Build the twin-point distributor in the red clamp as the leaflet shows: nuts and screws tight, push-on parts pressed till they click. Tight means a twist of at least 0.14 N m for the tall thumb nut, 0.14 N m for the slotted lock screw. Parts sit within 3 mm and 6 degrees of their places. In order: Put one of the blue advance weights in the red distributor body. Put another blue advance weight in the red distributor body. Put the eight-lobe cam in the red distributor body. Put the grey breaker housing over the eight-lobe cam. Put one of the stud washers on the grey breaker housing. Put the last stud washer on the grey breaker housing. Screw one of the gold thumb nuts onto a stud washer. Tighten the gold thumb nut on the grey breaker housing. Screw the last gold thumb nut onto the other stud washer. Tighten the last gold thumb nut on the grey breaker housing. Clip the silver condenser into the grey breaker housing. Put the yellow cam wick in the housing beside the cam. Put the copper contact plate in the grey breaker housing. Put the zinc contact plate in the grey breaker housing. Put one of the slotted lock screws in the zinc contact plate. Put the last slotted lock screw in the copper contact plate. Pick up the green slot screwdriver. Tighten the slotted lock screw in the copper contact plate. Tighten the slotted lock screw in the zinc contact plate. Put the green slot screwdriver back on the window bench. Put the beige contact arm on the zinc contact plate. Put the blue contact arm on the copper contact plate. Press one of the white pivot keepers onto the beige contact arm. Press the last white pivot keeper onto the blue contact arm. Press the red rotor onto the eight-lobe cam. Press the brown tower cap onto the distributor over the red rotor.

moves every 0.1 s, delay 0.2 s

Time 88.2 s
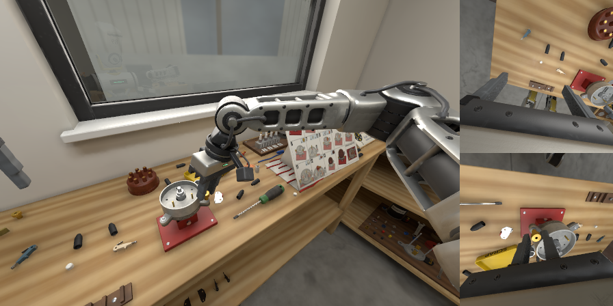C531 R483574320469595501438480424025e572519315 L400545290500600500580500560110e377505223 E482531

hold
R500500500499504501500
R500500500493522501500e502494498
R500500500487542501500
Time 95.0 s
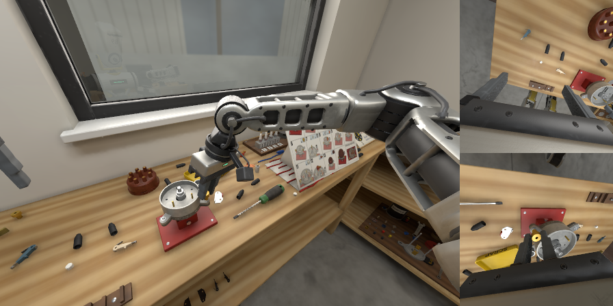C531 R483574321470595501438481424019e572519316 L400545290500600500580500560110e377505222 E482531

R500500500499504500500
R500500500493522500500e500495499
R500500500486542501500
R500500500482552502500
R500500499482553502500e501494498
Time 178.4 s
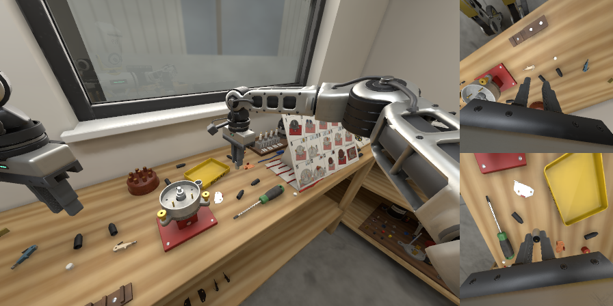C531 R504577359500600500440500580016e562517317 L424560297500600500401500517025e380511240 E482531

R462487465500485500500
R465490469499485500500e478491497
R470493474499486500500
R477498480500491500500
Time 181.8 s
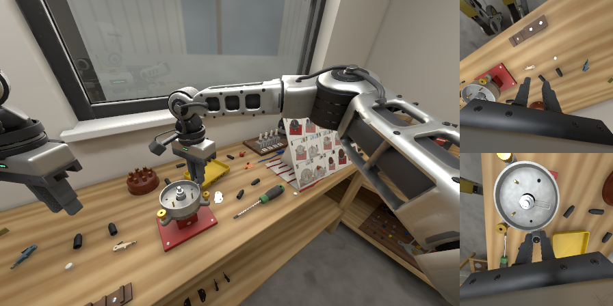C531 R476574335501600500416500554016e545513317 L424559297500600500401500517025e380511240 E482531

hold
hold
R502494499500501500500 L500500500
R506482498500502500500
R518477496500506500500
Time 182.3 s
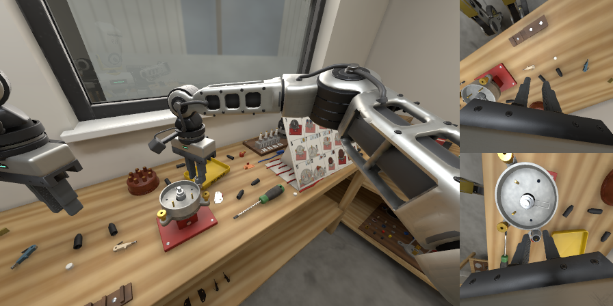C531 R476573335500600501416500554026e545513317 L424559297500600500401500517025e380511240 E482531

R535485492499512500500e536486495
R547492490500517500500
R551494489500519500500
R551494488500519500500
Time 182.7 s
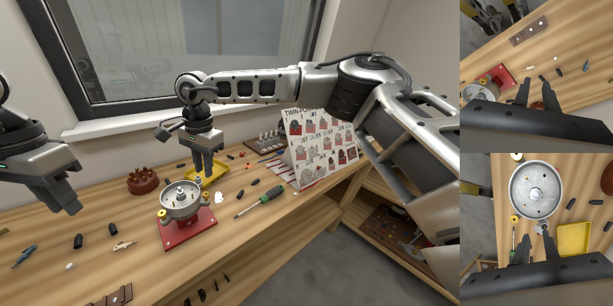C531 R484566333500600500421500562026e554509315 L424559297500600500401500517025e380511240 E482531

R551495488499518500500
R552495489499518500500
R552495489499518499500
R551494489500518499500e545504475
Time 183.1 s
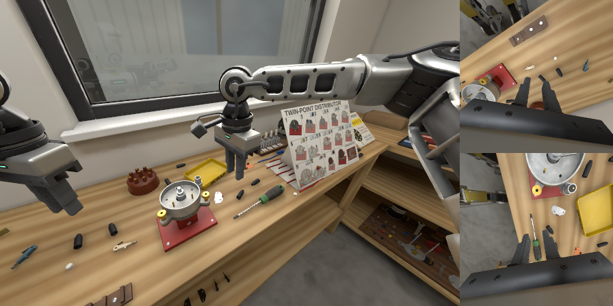C531 R505564328500600501441499580026e575507310 L424559297500600500401500517025e380511240 E482531

R550494488500518499500
R551494488500518499500
R550495489499518500500
R545496491499516500500
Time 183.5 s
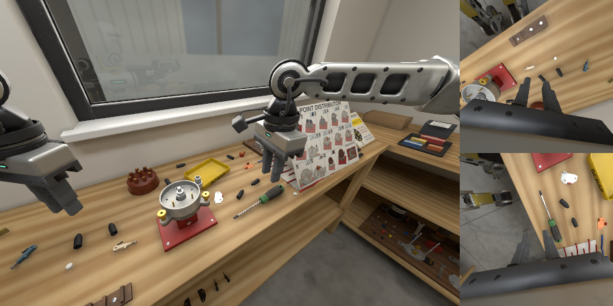C531 R527561323500600501464499593026e595510300 L424559297500600500401500517025e380511240 E482531

R536496492500513499500
R524497495500509499500
hold
R502500500
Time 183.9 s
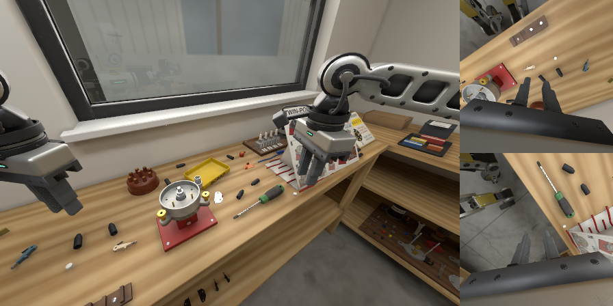C531 R545559319500600500487500599026e609518288 L424559297500600500401500517025e380511240 E482531

hold
hold
B500500495
B500500482
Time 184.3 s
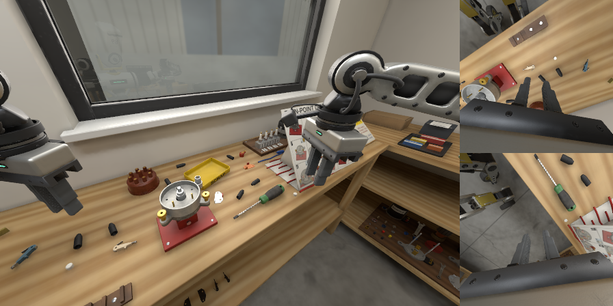C531 R548559318500600500490500600026e611519287 L424559297500600500401500517025e380511240 E482531

R501500500 B500500464
L501500501 B500500449
B500500440
R501500500 B500500438
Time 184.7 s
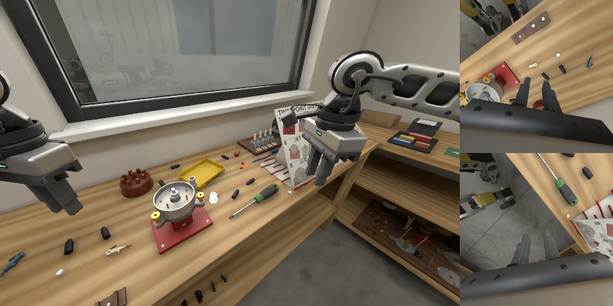C531 R548559318500600500490500600026e611519287 L424559297500600500401500517025e380511240 E482531

B500500444
B500500457
R499500500 B500500474
R498500500
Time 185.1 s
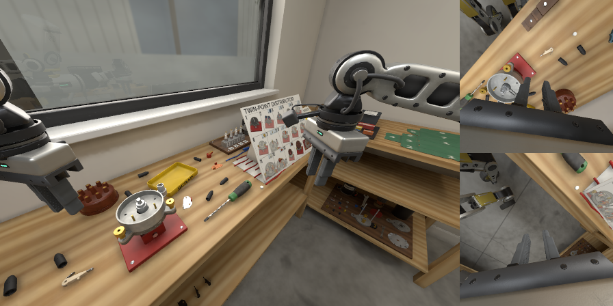C531 R548559318500600500490500600026e611520286 L424559297500600500401500517025e380511240 E482531

L499500499
hold
hold
hold
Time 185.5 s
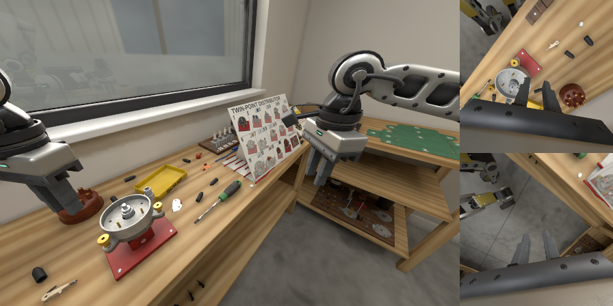C531 R548559318500600500490500600026e611519287 L424559297500600500401500517025e380511240 E482531

E501500
E515502
E543506
E578511
E609515
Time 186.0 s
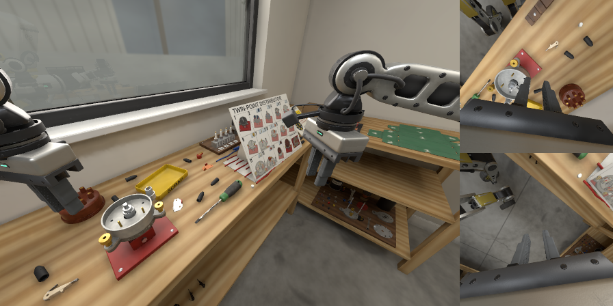C531 R549559318500600500491500600026e612519285 L425559298500600500402500518025e380511241 E483531

E629517
E634518
E624517
E599514
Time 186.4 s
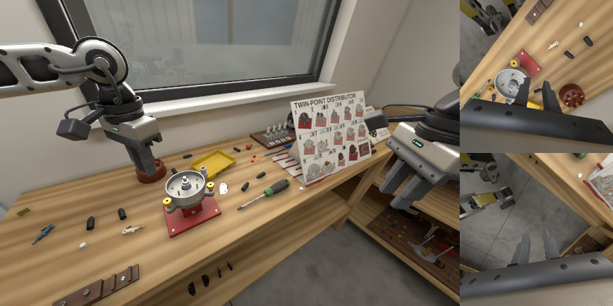C534 R580558292500600500530500595026e626518238 L457558321500600500416500554025e395509286 E505534

E562508
hold
hold
hold
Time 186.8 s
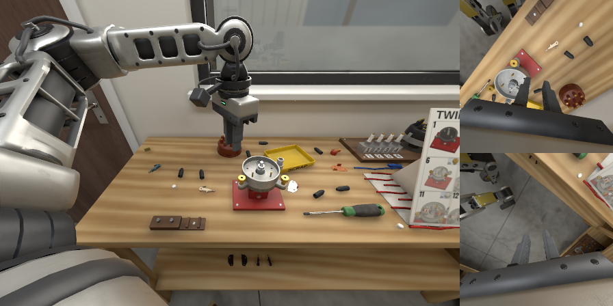C537 R600556249500600500569500572026e617517181 L504556330500600500449500586025e432508326 E532538

hold
hold
hold
L492503506500495500495
L483506512500489500500
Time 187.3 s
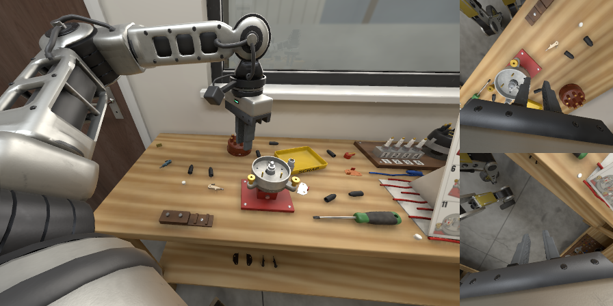C538 R601556245500600500572500569026e615517176 L508556330500600500452500588025e436508329 E534538

L476509516500484500500
L473510518500482500500
L473510518500481500500
L473510518500481500500
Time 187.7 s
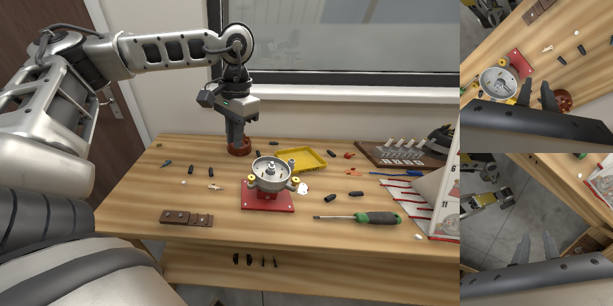C538 R601556245500600500572500569026e615517176 L500559335500600500438500578020e430510328 E534538

L474509518500480500500
L474509518500480501500e481507492
L471510520500481501500e481508491
L468511523500481500500e480510490
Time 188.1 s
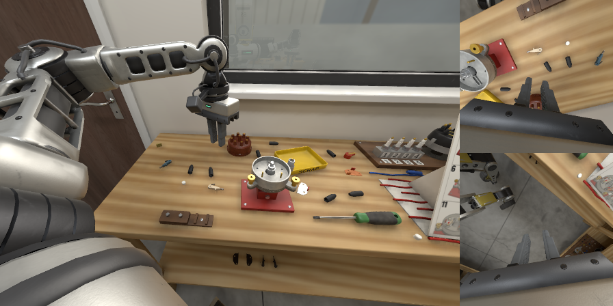C538 R601556245500600500572500569026e615517176 L489563343501600500418501557020e420516325 E534538

L467512523500481500500
L469511521500481500500
L470511520500481501500
L471511520500481501500
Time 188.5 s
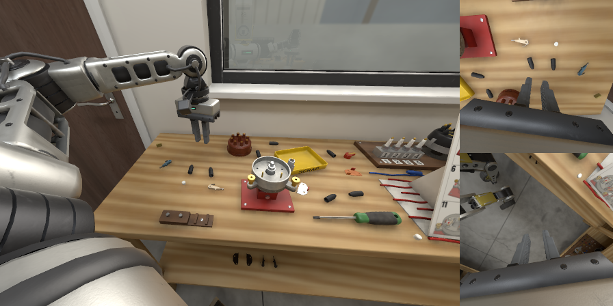C538 R601556245500600500572500569026e615517176 L476568352501600500405501532020e412520321 E534538

L471511520500481500500
L471510520501481500500
L471510520501481500500
L472510519500481500500
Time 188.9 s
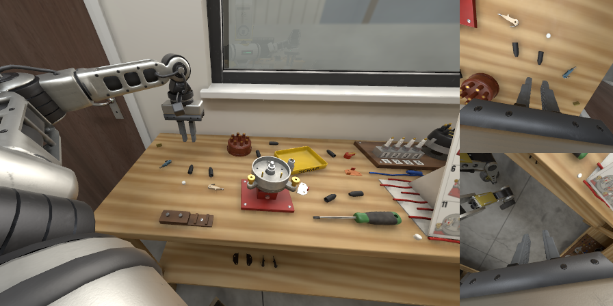C538 R601556245500600500572500569026e615517176 L463573361500600499400500504020e407524318 E534538

L471511520500481500500
L470511521500481500500
L468511522500481501500
L467512523500481501500
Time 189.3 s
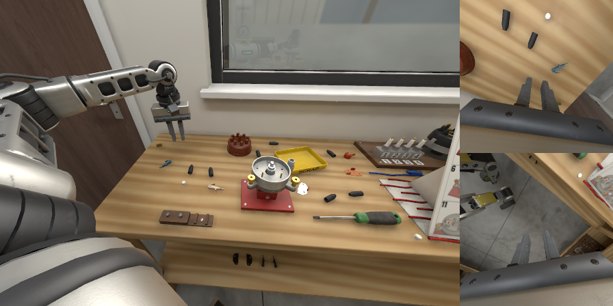C538 R601556245500600500572500569026e615517176 L451577369501600500403500476020e403527315 E534538

L469511521501481500500
L473509518501480500500
L475509517500481500500e504497503
L475509518500481500500
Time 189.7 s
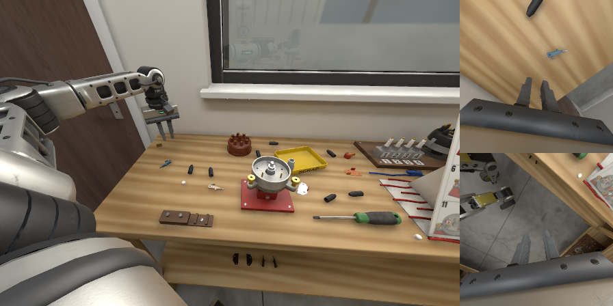C538 R601556245500600500572500569026e615517176 L437582378500600500414500450020e403528315 E534538

L473509519501481500500
L473510518500482501500
L477509516500484501500
L482507513500486500500
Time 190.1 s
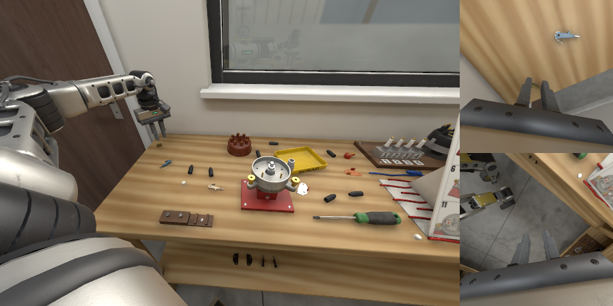C538 R601556245500600500572500569026e615517176 L426586386501600500431500427020e405528317 E534538

L490503507500480500500
L497501503501472500500
L500500500500464500500
L500500500500457500500
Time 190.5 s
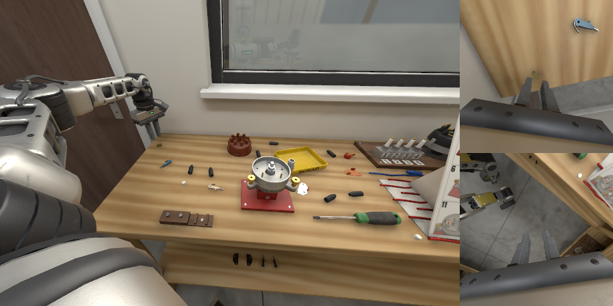C538 R601556245500600500572500569026e615517176 L420588391500600499454500411020e409528320 E534538

L500500500500454501500
L500500500500456500500
L500500500500462500500e501496500
L500500500500470500500
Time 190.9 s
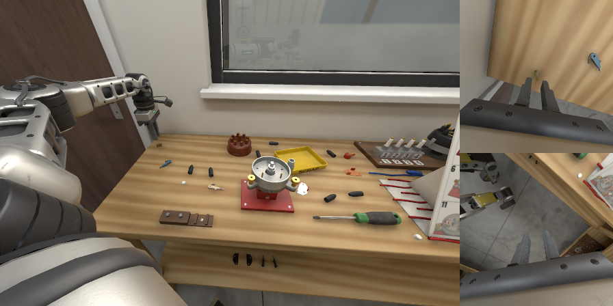C538 R601556245500600500572500569026e615517176 L420588391500600500514500401020e408528320 E534538

L501499500500483500500
hold
hold
L499511500
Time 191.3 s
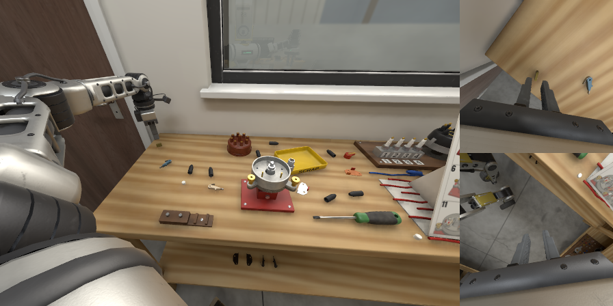C538 R601556245500600500572500569026e615516176 L420588391500600500548500412020e409527320 E534538

L499521499
L500524499
L500521500
L500512500
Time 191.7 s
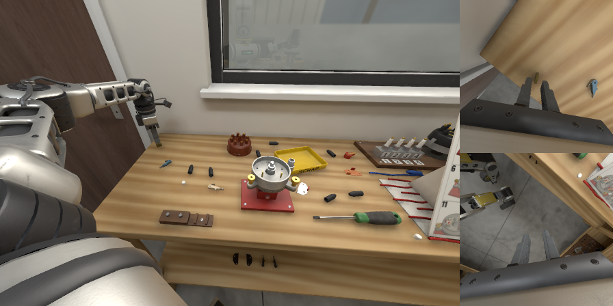C538 R601556245500600500572500569026e615516176 L420594390500600500548500412020e409528320 E534538

L500504500
hold
L500500500500500500480
hold
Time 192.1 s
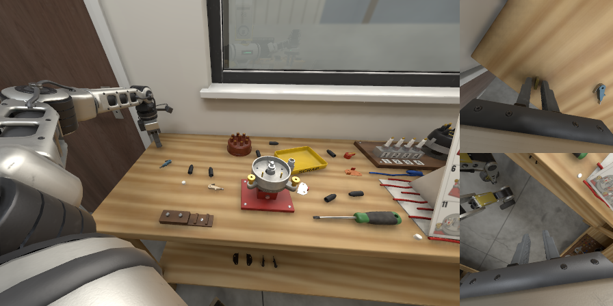C538 R601556245500600500572500569026e615517176 L420598390500600500548500412020e409529320 E534538

hold
hold
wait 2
L509488496500497500500
L519477490500495500500
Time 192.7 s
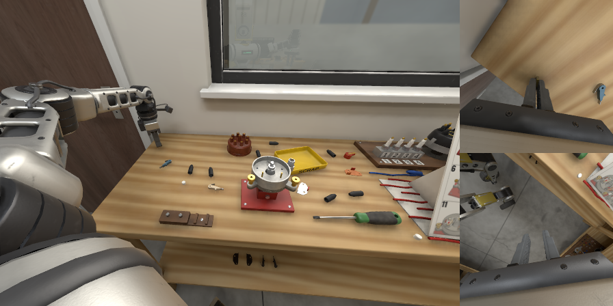C538 R601556245500600500572500569026e615516176 L420598390500600500548500412005e409529320 E534538

L531474482500492500500
L541479476500489500500
L546482474500487500500
L546482473499487500500
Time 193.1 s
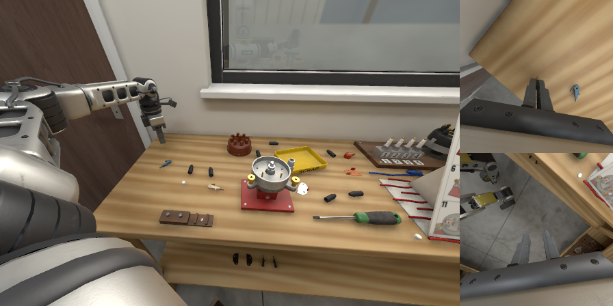C538 R601556245500600500572500569026e615517176 L430590385500600500555500417005e406528318 E534538

L546482473499487500500
L547482474499487500500e506491504
L547482474499487499500e510488507
L547482474499487499500
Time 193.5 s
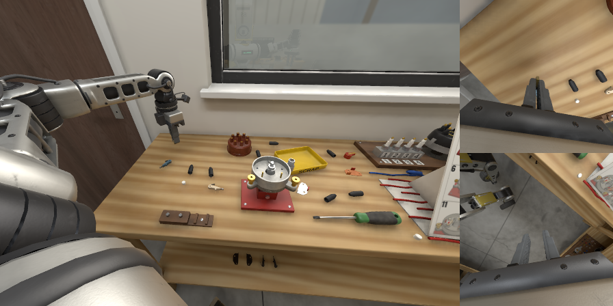C538 R601556245500600500572500569026e615516176 L449582374499600500570501429005e405527316 E534538

L547482473500487500500
L547481474500487500500
L546482474500486500500
L546482474499486499500
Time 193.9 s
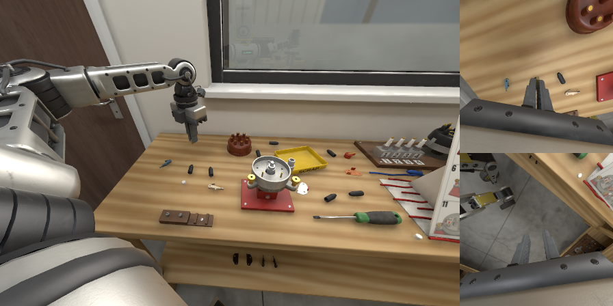C538 R601556245500600500572500569026e615516176 L469574362500600500582501443005e410522320 E534538

L547483474499487499500
L547484473500487500500e531480511
L548487473500486500500e535479510
L548489473500486500500e537481509
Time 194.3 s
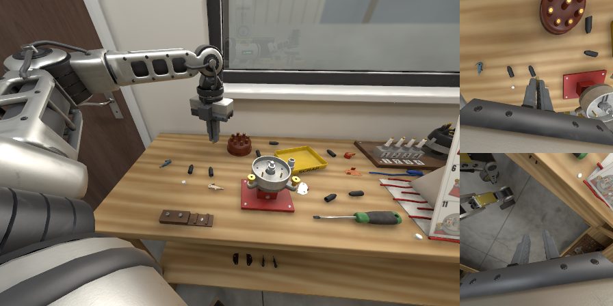C538 R601556245500600500572500569026e615516176 L489567351500600500592500460005e420516325 E534538

L548492473499487499500e540485508
L548495473499488499500e540485505
L547500474500487499500
L542506476500486500500
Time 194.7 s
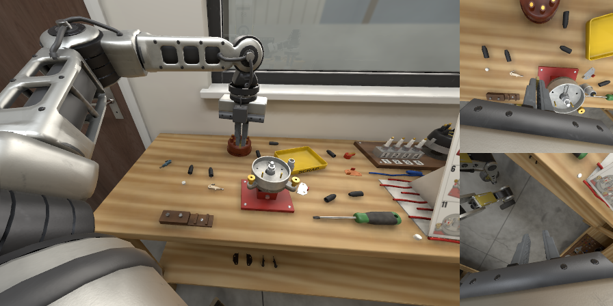C538 R601556245500600500572500569026e615516176 L509563339500600500598500478005e436508329 E534538

L531515482500491500500
L519520489
L509514496
hold
